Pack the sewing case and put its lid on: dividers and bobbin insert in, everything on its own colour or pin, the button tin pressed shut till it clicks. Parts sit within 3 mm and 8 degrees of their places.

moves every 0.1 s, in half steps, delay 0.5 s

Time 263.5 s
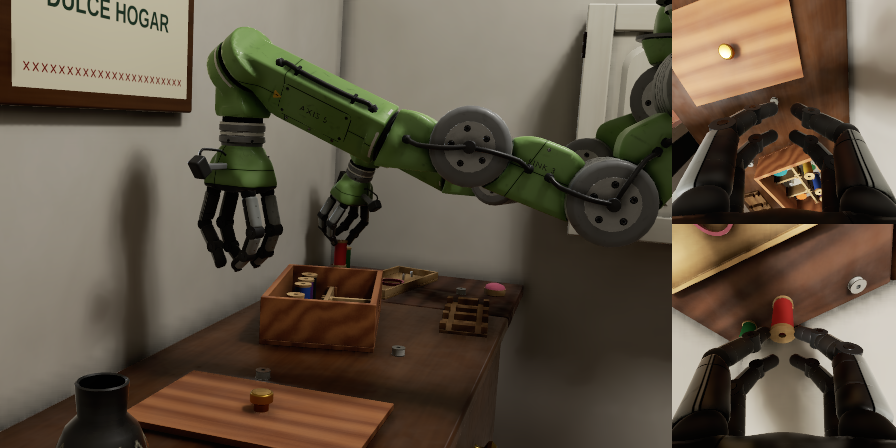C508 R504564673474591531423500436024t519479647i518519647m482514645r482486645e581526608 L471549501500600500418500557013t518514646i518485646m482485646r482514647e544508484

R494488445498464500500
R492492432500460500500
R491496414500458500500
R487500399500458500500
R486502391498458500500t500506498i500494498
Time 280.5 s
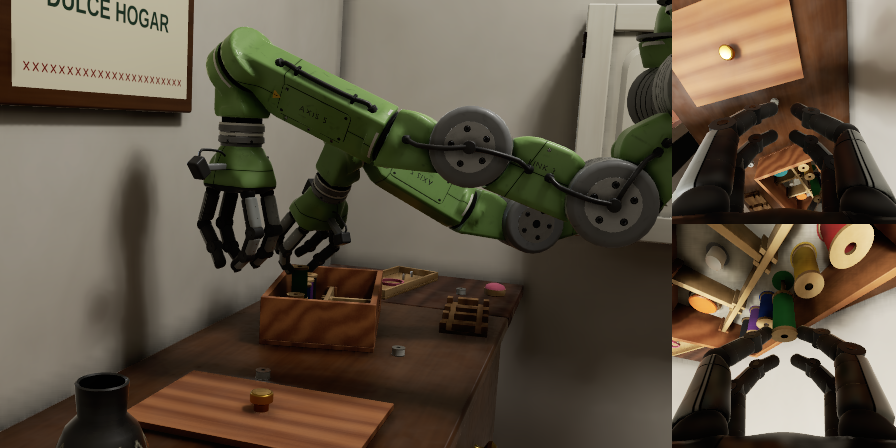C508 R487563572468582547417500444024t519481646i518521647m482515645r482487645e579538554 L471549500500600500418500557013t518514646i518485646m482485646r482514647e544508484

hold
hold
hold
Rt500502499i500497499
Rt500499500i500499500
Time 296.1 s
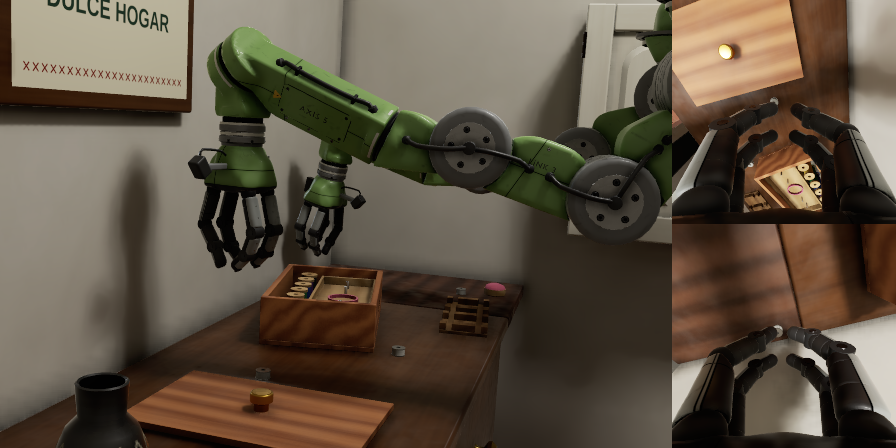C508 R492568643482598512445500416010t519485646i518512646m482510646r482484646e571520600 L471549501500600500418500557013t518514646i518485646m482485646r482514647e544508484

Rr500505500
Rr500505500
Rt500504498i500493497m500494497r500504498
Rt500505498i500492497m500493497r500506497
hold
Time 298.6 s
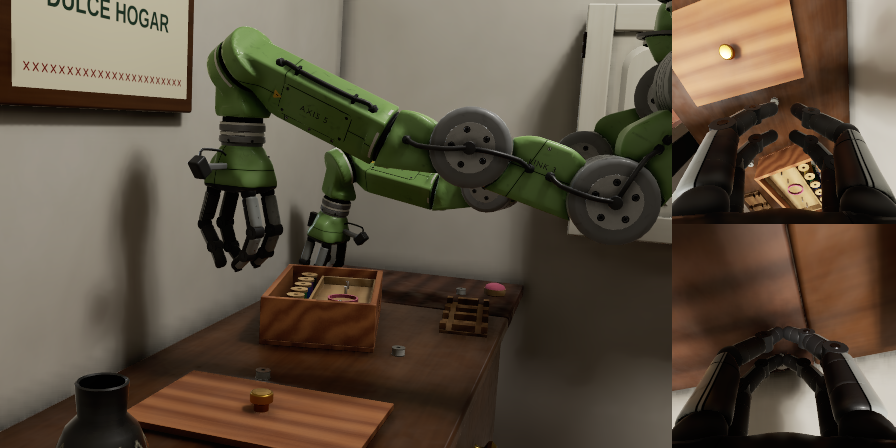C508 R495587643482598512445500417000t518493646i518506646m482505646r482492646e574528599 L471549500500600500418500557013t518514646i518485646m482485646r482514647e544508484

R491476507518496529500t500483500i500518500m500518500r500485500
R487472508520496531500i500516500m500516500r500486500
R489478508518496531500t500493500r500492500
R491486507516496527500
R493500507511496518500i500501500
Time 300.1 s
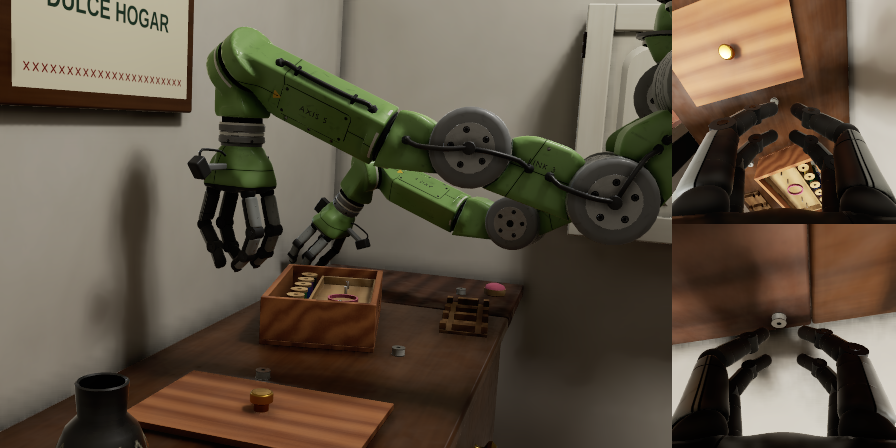C508 R488578648450582529449500414031t518477646i518523646m482523646r482477646e586544593 L471549500500600500418500557013t518514646i518485646m482485646r482514647e544508484

R502498502513520518500t500504500i500495500m500496500r500504500
R500500502515520519500t500504500i500495500m500496500r500504500
R500502502515520519500t500504500i500495500m500496500r500504500
R500508500513518518500t500504500i500495500m500496500r500504500
R502516502508512511500t500504500i500495500m500496500r500504500
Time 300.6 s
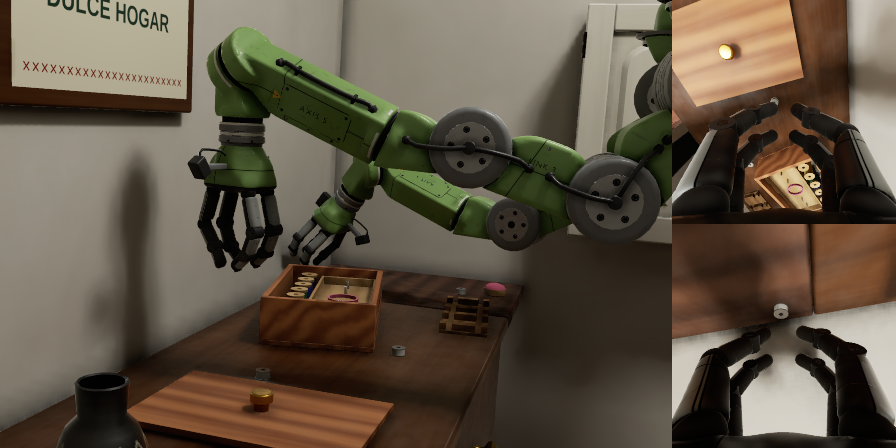C508 R488575649449579534445500416025t518480646i518520646m482521646r482479646e586544592 L471549500500600500418500557013t518514646i518485646m482485646r482514647e544508484

R501522504t500504500i500495500m500496500r500504500
R502516502t500504500i500495500m500496500r500504500
Rt500504500i500495500m500496500r500504500
Rt500504500i500495500m500496500r500504500
R502498498t500504500i500495500m500495500r500504500
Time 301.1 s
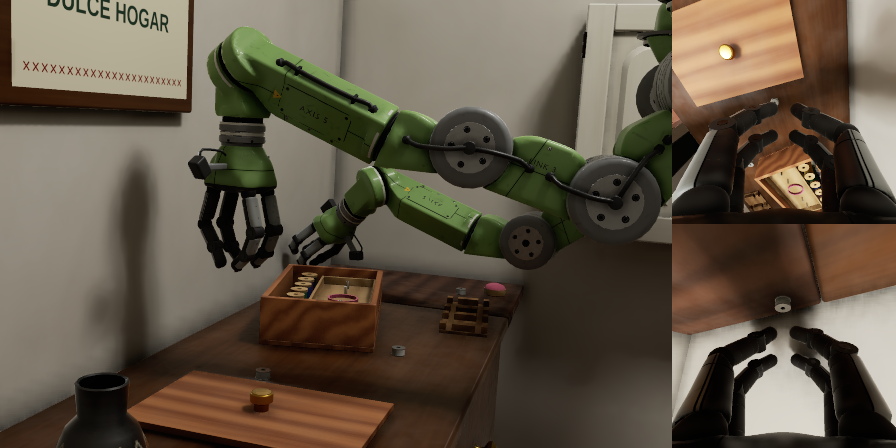C508 R488575650445566551432500427012t518486646i518514646m482515646r482484646e590551586 L471549500500600500418500557013t518514646i518485646m482485646r482514647e544508484

R502500498t500504500m500495500r500504500
R500508500502500502500t500504500m500495500r500504500
R496516501m500497500r500505500
R498520502t500503498i500494497m500496498r500504498
R500516500t500504498m500496498r500504498
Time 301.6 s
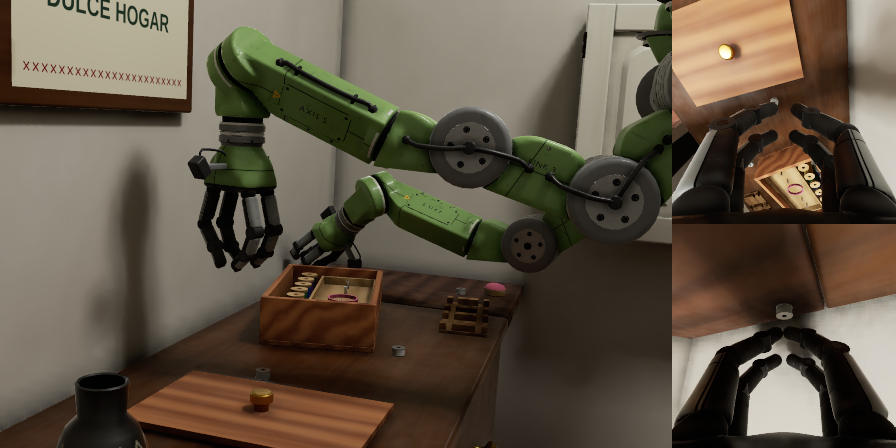C508 R487578651445565552431500427000t518492646i518507647m482509646r482490646e591552585 L471549500500600500418500557013t518514646i518485646m482485646r482514647e544508484

R509510493
R514504488
R517504484
R514504486
R509504491
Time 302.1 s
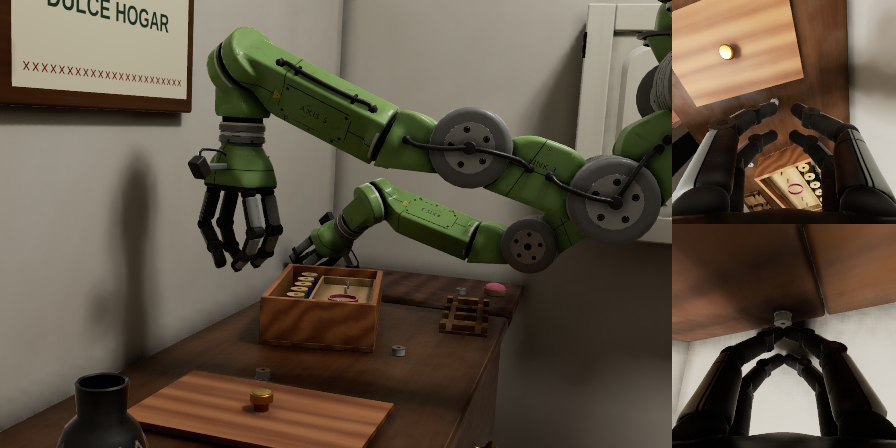C508 R486582651444564553431500427000t518494647i518506647m482506647r482493647e591552585 L471549500500600500418500557013t518514646i518485646m482485646r482514647e544508484

R505502495
R504488499498498498500
R502472500495498495500
R501466504490492488500t500499499i500500499m500501499r500499499
R502472502485488480500t500490500i500510500m500510500r500490500
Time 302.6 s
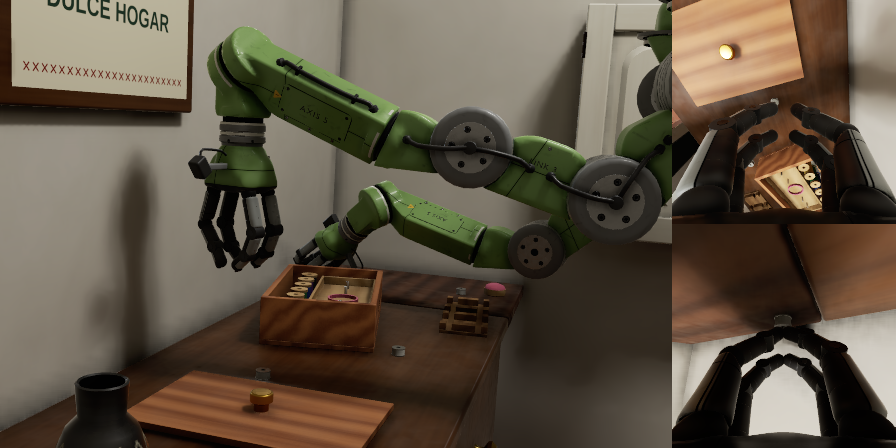C508 R489582648444563553431500427000t518494647i518506647m482506647r482493646e594554584 L471549500500600500418500557013t518514646i518485646m482485646r482514647e544508484

R502478502481484477500t500484500i500516500m500516500r500485500
R500484502479484477500t500486500i500515500m500515500
R500498502485488481500i500510500m500510500r500491500
R500510500492494489500
R504512501497498495500
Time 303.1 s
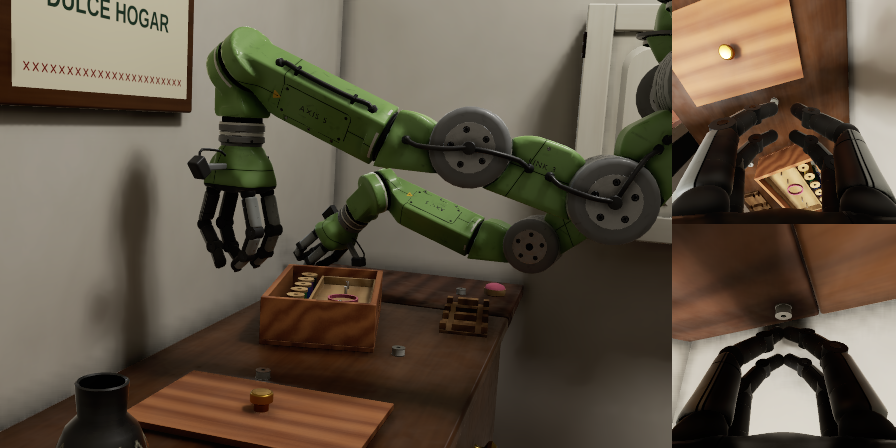C508 R489578648446569548434500425000t518493647i518507647m482507646r482492646e592552585 L471549500500600500418500557013t518514646i518485646m482485646r482514647e544508484

R504502499
hold
hold
hold
hold
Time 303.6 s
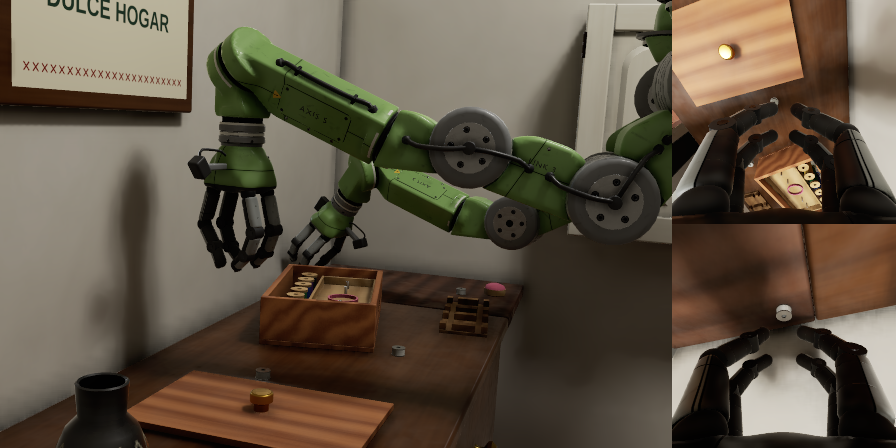C508 R489577648453582534442500419029t518477646i518522647m482522646r482478646e585543592 L471549501500600500418500557013t518514646i518485646m482485646r482514647e544508484

R500500500
hold
R500498500
hold
hold
hold
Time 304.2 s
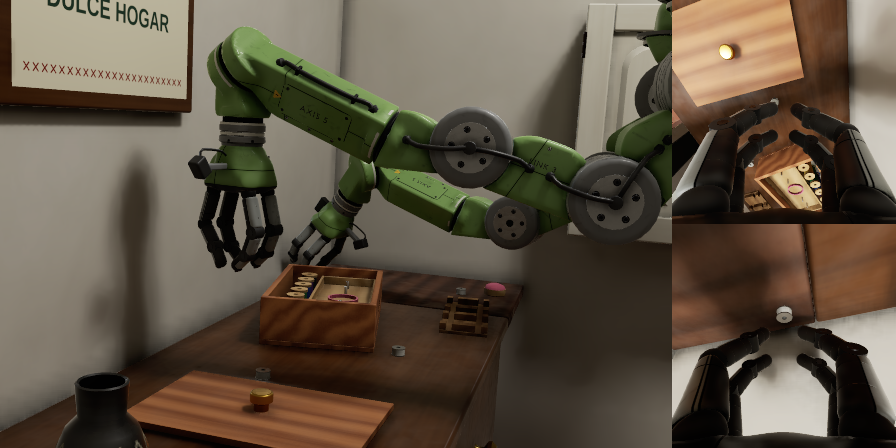C508 R489578648454582533442500419030t518477646i518523647m482523646r482477646e585543592 L471549500500600500418500557013t518514646i518485646m482485646r482514647e544508484

R500508500
R498518502
R496524501
R498522502500500502500
R500522500
R502518500
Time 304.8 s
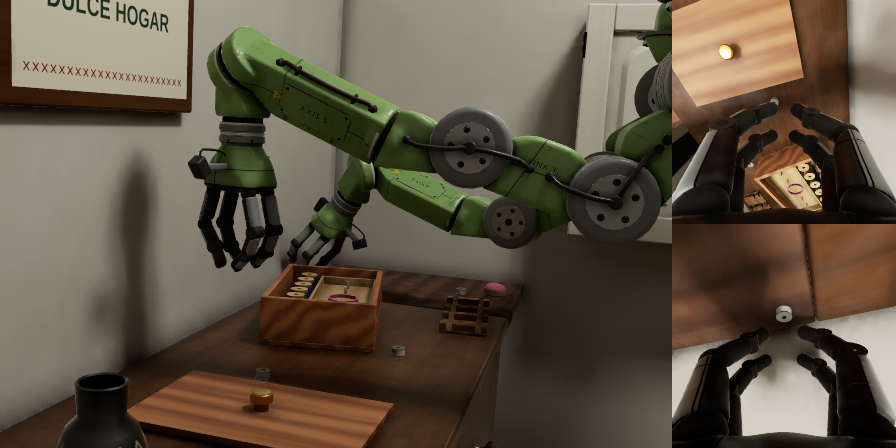C508 R488578649454582533442500419030t518477646i518523647m482523646r482477646e584543592 L471549500500600500418500557013t518514646i518485646m482485646r482514647e544508484

R502508498
hold
hold
R502498498t500502500i500497500m500498500r500502500
Rt500505500i500495500m500496500r500504500
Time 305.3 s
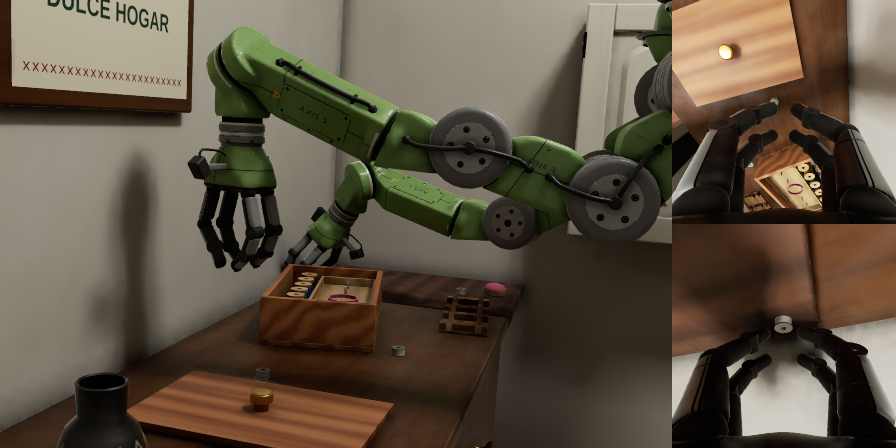C508 R487584649453582533442500419030t518477646i518523647m482523646r482477646e584543592 L471549500500600500418500557013t518514646i518485646m482485646r482514647e544508484

Ri500495500m500496500
Rt500505500i500495500m500496500r500504500
Rt500504500i500495500m500496500r500504500
Rm500496500r500504500
Rt500501500i500498499m500499500r500501500
Rt500502499i500496498m500498499r500501499
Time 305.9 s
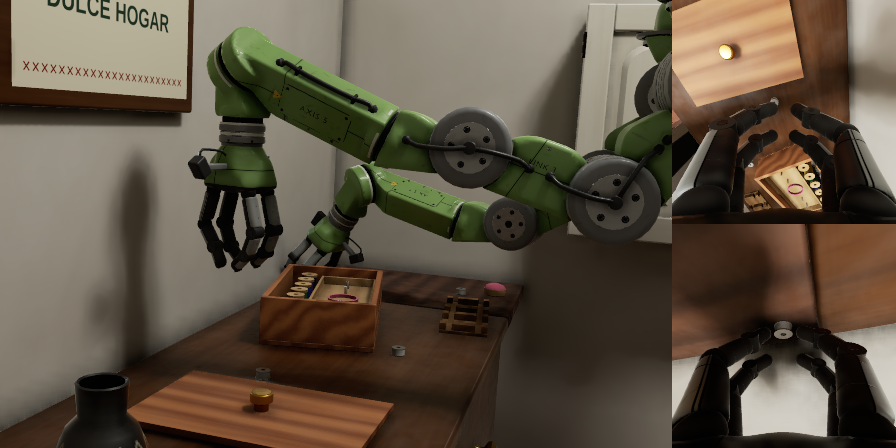C508 R487585649453582533442500419026t518479646i518521647m482522646r482478646e584544592 L471549500500600500418500557013t518514646i518485646m482485646r482514647e544508484

R502494498t500504499i500495498m500497499r500502499
R503476496
R505454495i500496499
R506434485
R510428471
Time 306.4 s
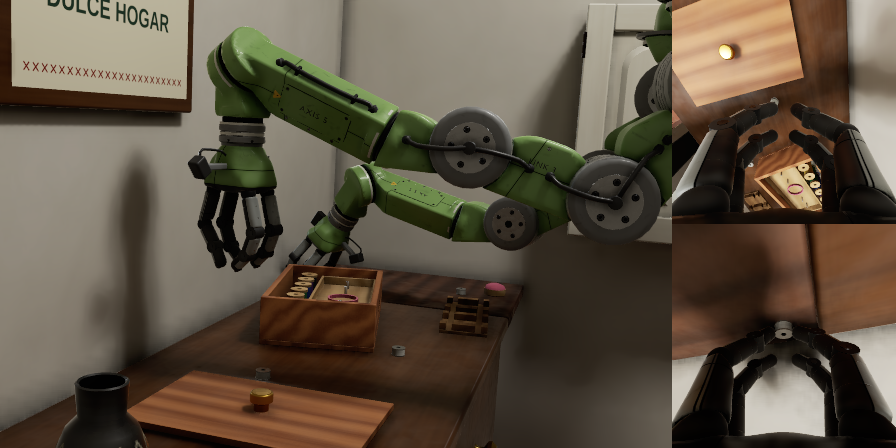C508 R487585649453582533442500419017t518484647i518517647m482516646r482484646e584544592 L471549500500600500418500557013t518514646i518485646m482485646r482514647e544508484

R515430452500496500500
R522442435500492498500
R527456415500488498500
R531470402500486500500
R535480390500484500500
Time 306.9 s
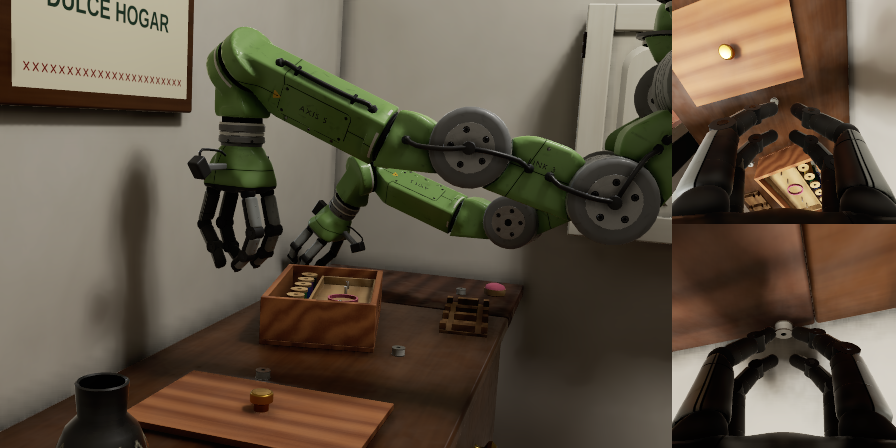C508 R488578648453582533442500418016t518484647i518516647m482513645r482485645e584543592 L471549501500600500418500557013t518514646i518485646m482485646r482514647e544508484

R535484388498484498500
R535486388498486498500
R535488388498486498500
R535488390500486498500
R534490398500488500500
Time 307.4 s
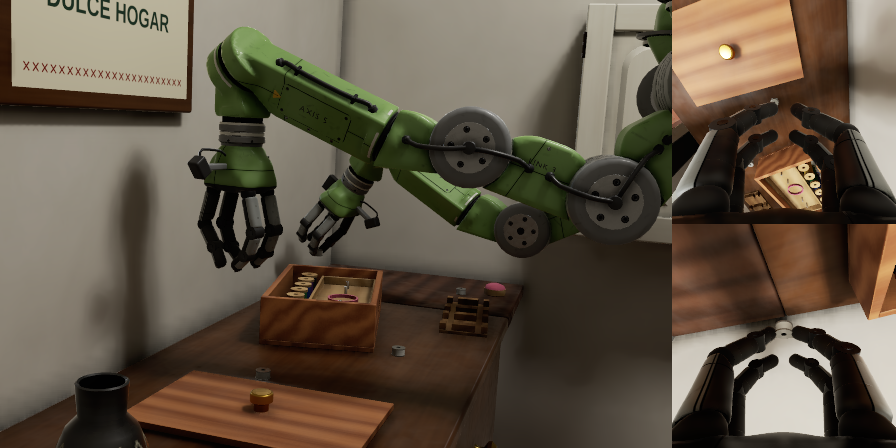C508 R493564631450581530448500414016t518484647i518516647m482513645r482485645e588546584 L471549500500600500418500557013t518514646i518485646m482485646r482514647e544508484

R527502415498488500500
R522516435498490498500
R514530462
R507536481
R503524492
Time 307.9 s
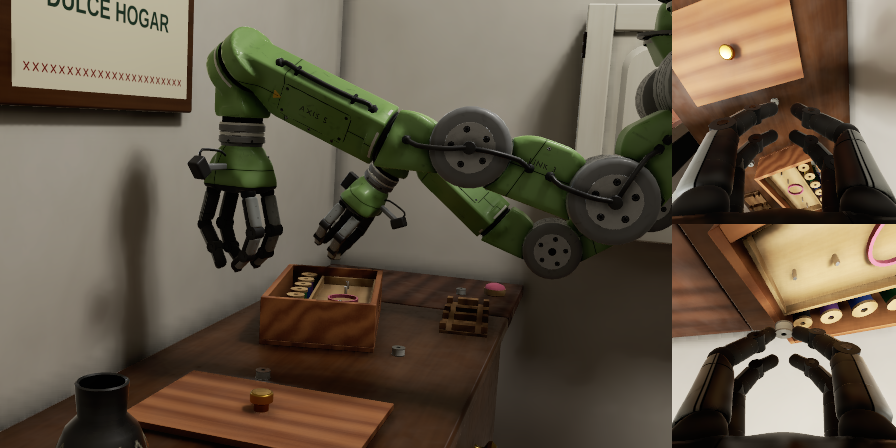C508 R501560602447582524459500409016t518484647i518516647m482513645r482485645e597552573 L471549500500600500418500557013t518514646i518485646m482485646r482514647e544508484

hold
R504500501
R504500501
hold
R504506501
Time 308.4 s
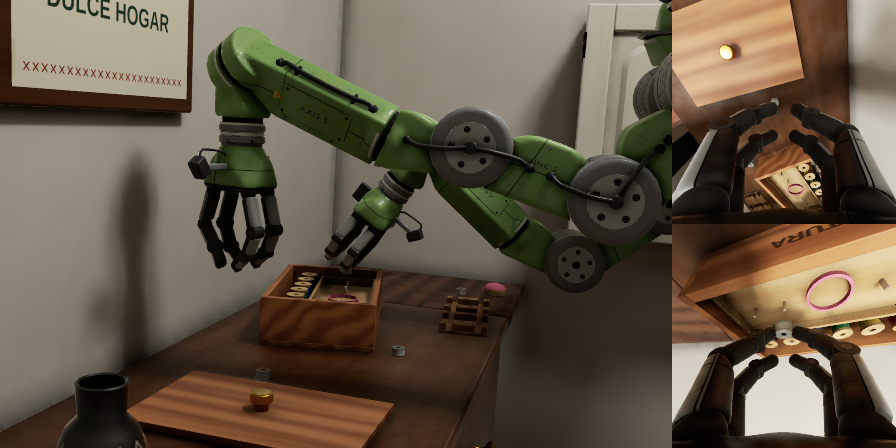C508 R506565588447582520465500406016t518484647i518516647m482513645r482485645e603556567 L471549500500600500418500557013t518514646i518485646m482485646r482514647e543508484

R504514503
R504518503
R504518501
R504522499
R502524500
R502516500
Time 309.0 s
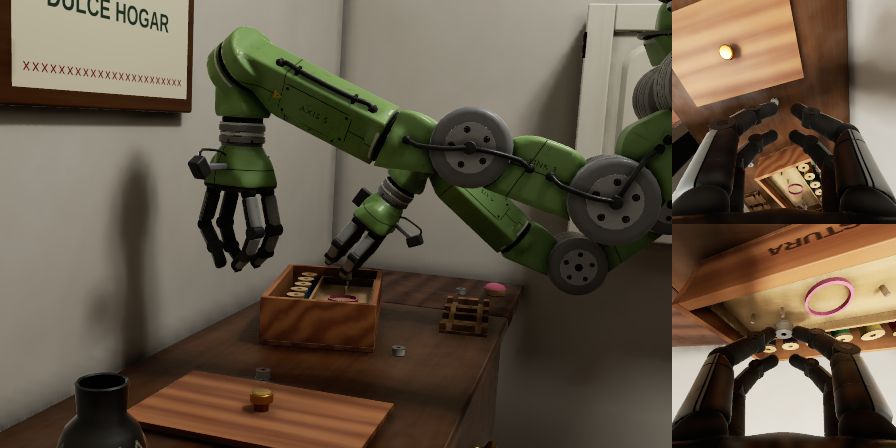C508 R506567588447582520465500406016t518484647i518516647m482513645r482485645e604557567 L471549500500600500418500557013t518514646i518485646m482485646r482514647e544508484

hold
hold
hold
Rt500502499i500498499
Rt500499500i500499500
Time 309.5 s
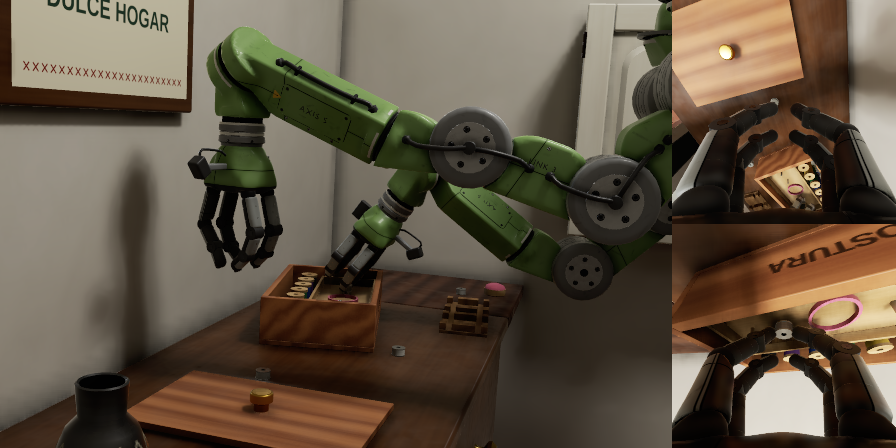C508 R506573588447582520465500406016t518484647i518516647m482513645r482485645e607559567 L471549500500600500418500557013t518514646i518485646m482485646r482514647e544508484

Ri500501500m500501500r500499500
Rt500498500i500502500m500502500r500498500
Rt500498500i500503500m500503500r500497500
Rt500497500i500503500m500504500r500496500
Rt500496500m500504501
Rt500498500m500504501r500497501
Ri500501500m500503501
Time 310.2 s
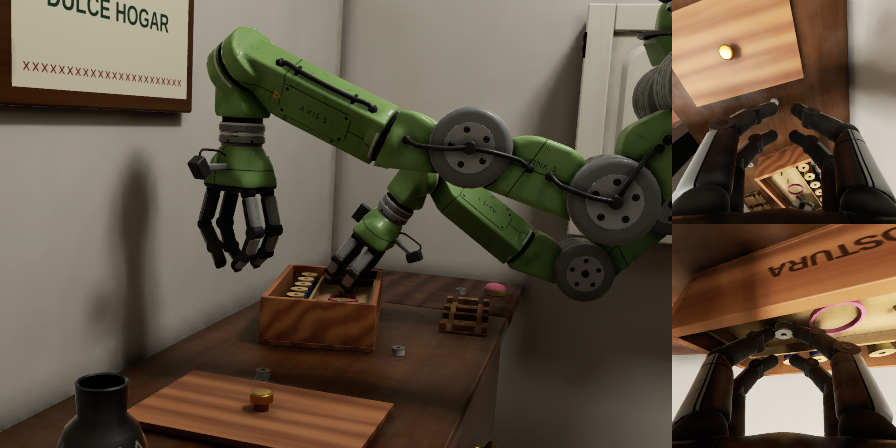C508 R506573588447582520465500406018t518483647i518517647m482513645r482485645e607559567 L471549500500600500418500557013t518514646i518485646m482485646r482514647e544508484

hold
R504486501
R506466503m500501500r500499500
R512452512500498500500m500501500
R523448524500496500500
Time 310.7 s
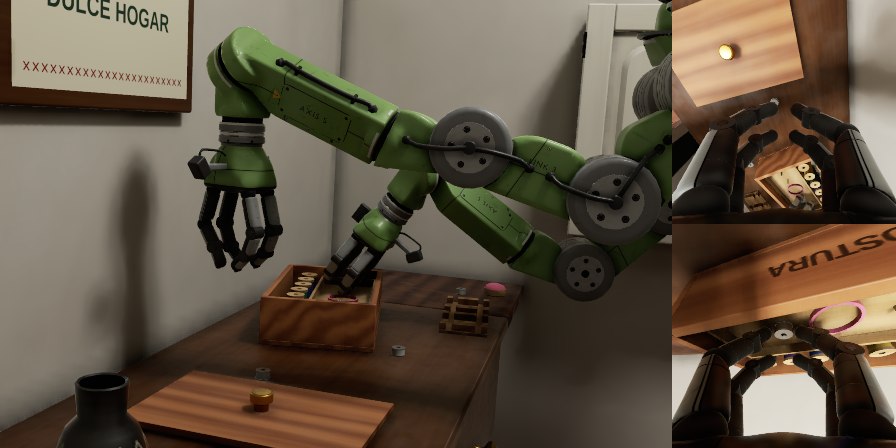C508 R506573588447582520465500406025t518479647i518520647m482519646r482481646e607559567 L471549500500600500418500557013t518514646i518485646m482485646r482514647e544508484

R531458535499488494500t500495500i500505500m500506500r500495500
R536474542498476488500t500490500i500510500m500510500r500490500
R545492553498468484500
R553502563498466484500m500506500
R562508570496466483500
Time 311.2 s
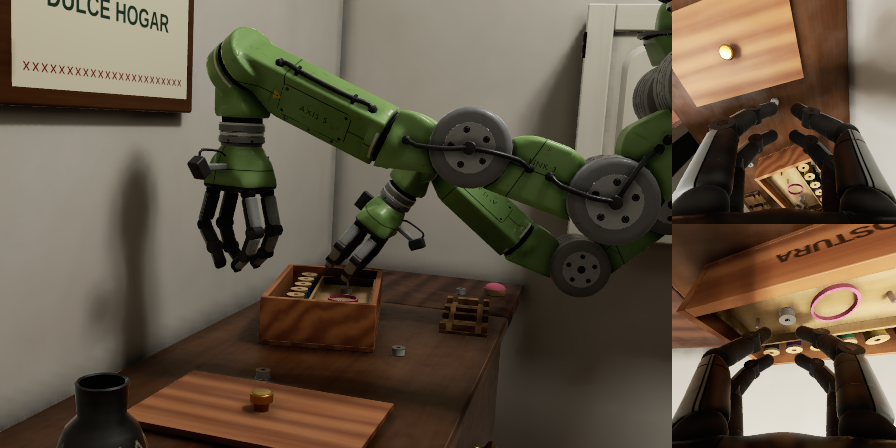C508 R508567589446582520466500406026t518479647i518521647m482520647r482479646e606558568 L471549500500600500418500557013t518514646i518485646m482485646r482514647e544508484

R568508571496464483500
R573510568498464484500
R575508564503464482500
R580510561505464483500
R582510559505464483500
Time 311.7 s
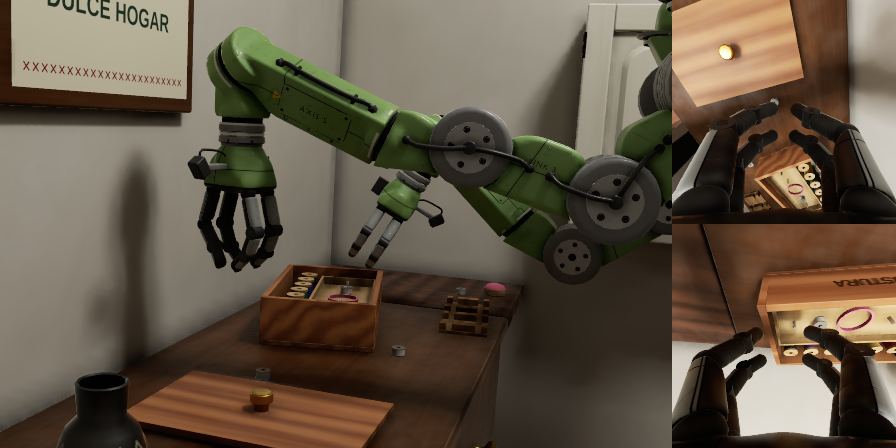C508 R518563602453588507489501401045t518469647i518530647m482530647r482470646e606554575 L471549500500600500418500557013t518514646i518485646m482485646r482514647e543508484

R586510558505466483500
R591510556507466483500
R591510554507464483500
R591510554509464483500
R587510554509464483500
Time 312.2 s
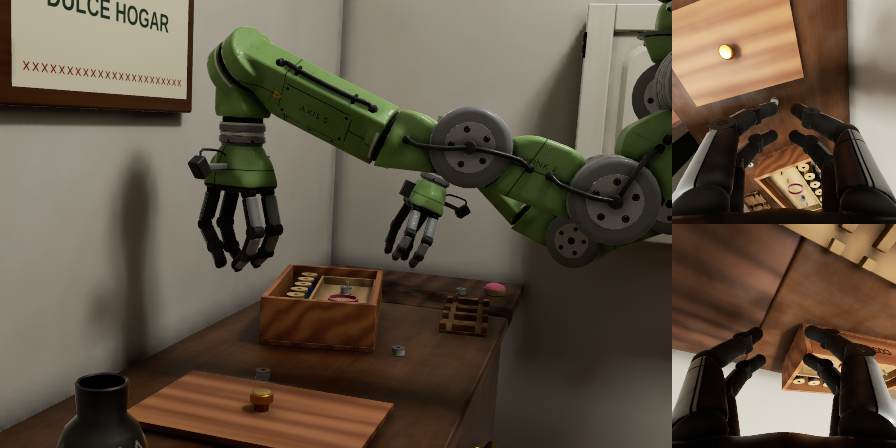C508 R537566619466594493521501402046t518469647i518531647m482531647r482469646e611549583 L471549500500600500418500557013t518514646i518485646m482485646r482514647e544508484

R587510556511464483500
R585510555512464486500
R585510553514464486500
R579510550514464486500
R570510545512466486500e509496505
